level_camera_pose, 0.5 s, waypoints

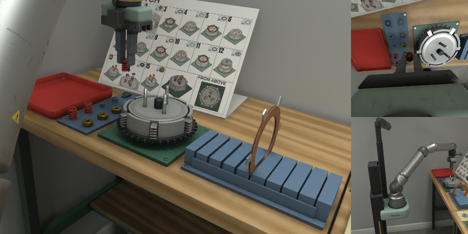R -99 229 780, 0 100 0, 83 0 -56, 19. Camera 372, 3 43 90, 100 -7 0
R475557445500600500583500444019

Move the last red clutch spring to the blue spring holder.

R459576454500600500583500445000
